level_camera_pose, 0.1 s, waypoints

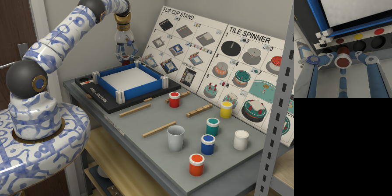R -119 558 1392, 0 100 10, -98 -2 19, 36, tips 0 -25 147, 22 13 146, -23 14 147. Base. Camera 644, -1 49 87, 100 3 0
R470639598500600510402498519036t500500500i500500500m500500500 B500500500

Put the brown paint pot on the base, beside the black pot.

R471640598500600508402499520021t500510497i488493495m513492495
